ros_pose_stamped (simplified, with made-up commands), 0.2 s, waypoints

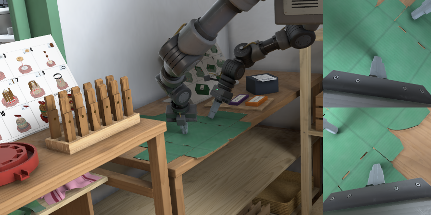R 577 -150 748, 32 41 -85, 80 -59 1, 0. L 575 43 748, 26 -42 -87, -87 -49 -2, 0. Base. Camera -421 1337 1331, 62 -73 -28, -78 -62 -10
right_pose: {position: {x: 0.5774, y: -0.1498, z: 0.7484}, orientation: {x: -0.859, y: -0.435, z: -0.243, w: 0.117}}
right_gripper: {position: 0.0000}
left_pose: {position: {x: 0.5748, y: 0.0432, z: 0.7484}, orientation: {x: 0.833, y: -0.490, z: 0.227, w: 0.120}}
left_gripper: {position: 0.0000}
base: {forward: 0.0000, left: 0.0000, turn_left: 0.000}

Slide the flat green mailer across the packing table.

right_pose: {position: {x: 0.5445, y: -0.1623, z: 0.7417}, orientation: {x: -0.840, y: -0.487, z: -0.209, w: 0.115}}
right_gripper: {position: 0.0003}
left_pose: {position: {x: 0.5419, y: 0.0298, z: 0.7425}, orientation: {x: 0.799, y: -0.556, z: 0.195, w: 0.124}}
